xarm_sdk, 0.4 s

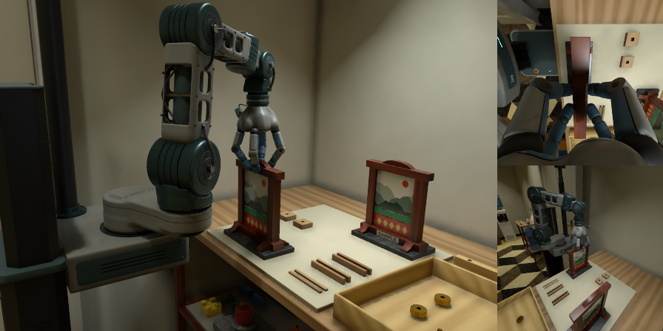R 398 -7 236, 2 -2 -100, 70 -71 3, 36, tips 0 -27 156, 28 0 156, 0 28 156, -27 0 156. Camera -208 -904 482, 53 82 -22, 84 -54 1
arm.set_servo_cartesian([398.3, -7.1, 235.9, 178.5, 0.2, 44.6])
arm.set_gripper_position(189)
arm.move_thumb(0.0, -27.0, 155.8)
arm.move_index(27.6, 0.0, 156.4)
arm.move_middle(0.0, 27.7, 156.2)
arm.move_ring(-27.2, 0.0, 156.3)

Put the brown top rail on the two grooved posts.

arm.set_servo_cartesian([398.3, -7.3, 235.7, 178.4, 0.3, 44.6])
arm.set_gripper_position(215)
arm.move_thumb(0.0, -30.4, 156.0)
arm.move_index(31.2, 0.0, 156.5)
arm.move_middle(0.0, 31.3, 156.4)
arm.move_ring(-30.8, 0.0, 156.5)
